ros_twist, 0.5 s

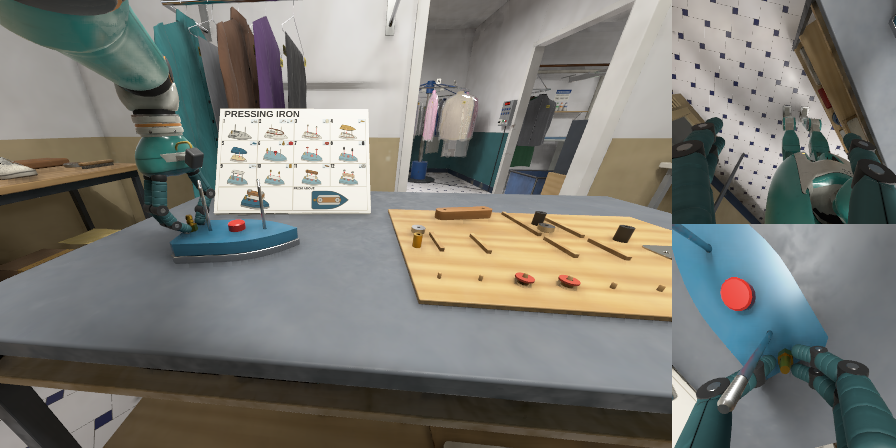R 613 -205 56, 0 -4 -100, -21 98 -4, 16, tips 0 -17 145, 12 16 146, -12 15 146. L 338 155 308, 0 0 -100, 0 -100 0, 126, tips 0 75 145, 12 -74 147, -12 -74 147. Base. Head -52 23. Camera 165 -73 212, 57 -72 -39, -78 -62 0

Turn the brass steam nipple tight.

right_twist: {linear: {x: 0.003, y: 0.003, z: 0.001}, angular: {x: -0.01, y: 0.06, z: 1.95}}
right_gripper: {position: 0.010}
right_thumb: {thumb_x: 0.000, thumb_y: 0.007, thumb_z: 0.002}
right_index: {index_x: 0.000, index_y: -0.009, index_z: 0.002}
right_middle: {middle_x: 0.000, middle_y: -0.007, middle_z: 0.002}
left_twist: {linear: {x: 0.000, y: 0.000, z: 0.000}, angular: {x: 0.00, y: 0.00, z: 0.00}}
left_gripper: {position: 0.126}
left_thumb: {thumb_x: 0.000, thumb_y: 0.000, thumb_z: 0.000}
left_index: {index_x: 0.000, index_y: 0.000, index_z: 0.000}
left_middle: {middle_x: 0.000, middle_y: 0.000, middle_z: 0.000}
cmd_vel: {linear: {x: 0.000, y: 0.000}, angular: {z: 0.000}}
head: {pan: 0.00, tilt: 0.00}
